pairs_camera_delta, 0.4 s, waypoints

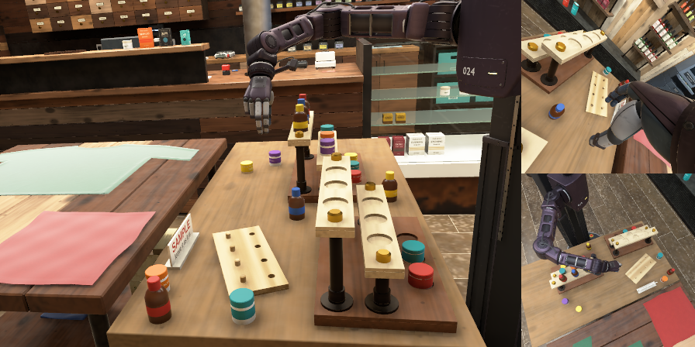R 12 -117 1038, 7 94 35, -17 35 -92, 62, tips 13 2 105, 20 76 105, 6 77 106, -9 34 55, -18 33 50. Base. Camera 477, -7 -94 -34

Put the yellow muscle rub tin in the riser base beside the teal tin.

position x=+0 y=+0 z=-1 rotation rx=-0.1 ry=-0.4 rz=+0.1 grip=+1 thumb thumb_x=+0 thumb_y=+0 thumb_z=+0 index index_x=+0 index_y=+0 index_z=+0 middle middle_x=-1 middle_y=+0 middle_z=+0 ring ring_x=+0 ring_y=+0 ring_z=+0 little little_x=+0 little_y=+0 little_z=+0 | base forward=+31 left=-62 turn_left=+0.0
